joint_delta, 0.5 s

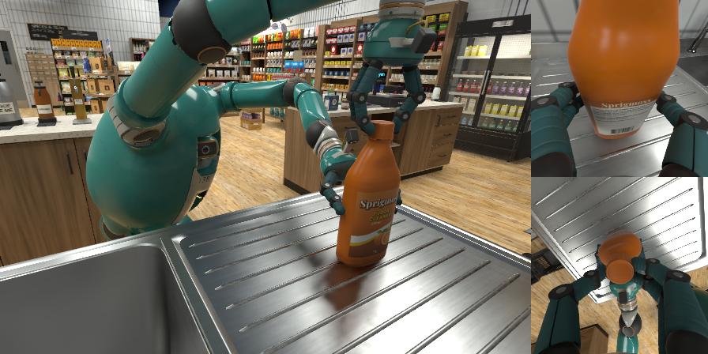R joints 142 62 -100 49 -65 108 -6, 597 -319 250, -1 1 -100, -92 -38 0, 30, tips 0 -24 145, 12 24 146, -12 21 146. L joints 125 17 -96 69 -147 13 -12, 596 -315 104, 45 -83 -34, -88 -48 1, 90, tips 0 56 146, 12 -51 147, -12 -51 147. Torso joints 402. Camera 531 -817 329, -22 91 -35, 97 25 2

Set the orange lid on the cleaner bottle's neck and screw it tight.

R509493469486521494999485t500521492i500482494m500486496 L500500500500499502500486t500466497i500527498m500528498
